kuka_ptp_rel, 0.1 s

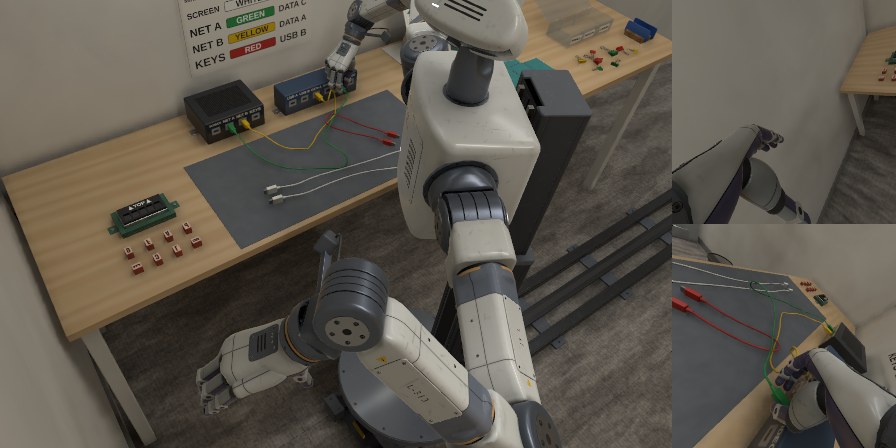R joints 74 103 -123 62 -18 68 55, 202 -684 49, 1 1 -100, 64 77 2, 22, tips 15 28 124, 24 65 125, 7 66 125, -10 40 66, -21 39 59. L joints -5 81 51 112 87 -100 16, 397 483 429, 0 0 -100, -100 0 0, 96, tips 15 12 123, 21 -106 124, 4 -106 125, -13 -107 122, -28 -104 102. Torso joints 711. Base. Camera 344 806 1097, -7 -66 -75, -100 5 4

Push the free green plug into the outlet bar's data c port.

R: PTP_REL {A1 -0.22, A2 0.30, A3 0.66, A4 0.32, A5 -0.47, A6 0.07, A7 0.38}
R: GRIP(22.1)
R: SET_middle({middle_x 1.0, middle_y -0.3, middle_z 0.0})
R: SET_little({little_x -0.5, little_y -0.5, little_z 1.2})
L: PTP_REL {A1 -0.02, A2 0.03, A3 -0.04, A4 -0.02, A5 0.00, A6 0.05, A7 0.00}
